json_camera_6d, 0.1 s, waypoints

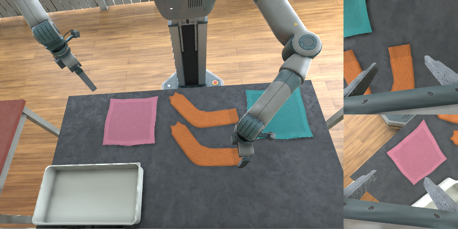R -387 -156 986, 20 50 84, 64 59 -50, 128. L 290 157 954, 12 45 89, 0 89 -45, 128. Base. Camera 1056, -12 -45 -89
{"right": {"position": [-0.387, -0.156, 0.986], "rotation": [0.744, -0.638, 0.196, 0.636, 0.588, -0.499], "gripper": 0.128}, "left": {"position": [0.290, 0.157, 0.954], "rotation": [0.993, -0.054, -0.105, 0.001, 0.893, -0.451], "gripper": 0.128}, "base": [0.000, 0.000, 0.000]}

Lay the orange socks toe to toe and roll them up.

{"right": {"position": [-0.396, -0.156, 1.014], "rotation": [0.880, -0.474, 0.011, 0.399, 0.728, -0.558], "gripper": 0.128}, "left": {"position": [0.290, 0.158, 0.955], "rotation": [0.993, -0.048, -0.110, -0.007, 0.891, -0.454], "gripper": 0.128}, "base": [0.000, 0.000, 0.000]}
